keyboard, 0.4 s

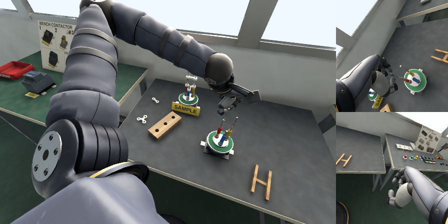R 495 364 -183, -17 97 19, 76 0 65, 11, tips 17 28 106, 18 66 108, 6 43 74, -10 40 66, -21 39 59. L 214 378 356, 0 100 -1, -84 0 -55, 7, tips 17 -31 107, 18 -63 108, 6 -43 74, -10 -40 66, -22 -40 59. Base. Head 50 47. Camera 606, 0 73 68, 100 0 0

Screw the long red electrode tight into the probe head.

R> x1 L> a3 r1 s1 q45
